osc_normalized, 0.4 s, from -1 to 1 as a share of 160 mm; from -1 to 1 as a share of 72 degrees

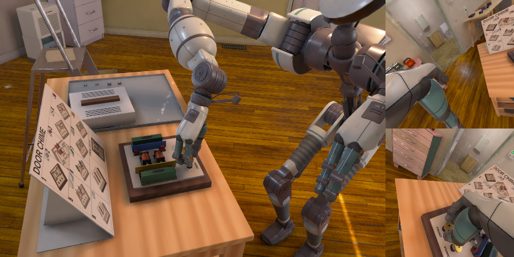R 665 -130 74, -2 -3 -100, 96 29 -2, 26, tips 21 35 154, 34 81 155, 9 82 154. L 617 291 294, 0 0 -100, -100 -9 0, 119, tips 22 14 152, 30 -130 154, 6 -130 154. Base. Camera 1180 470 732, -54 -62 -57, -78 63 5

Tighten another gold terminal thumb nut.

[-0.001, -0.009, 0.003, 0.004, 0.000, 0.346, 0.56, 0.000, 0.000, 0.000, 0.000, 0.000, 0.000, 0.000, 0.000, 0.000, 0.000, 0.000, 0.000, 0.000, 0.000, 0.000, -1.00, 0.000, 0.000, 0.000, 0.000, 0.000, 0.000, 0.000, 0.000, 0.000, 0.000, 0.000, 0.000]
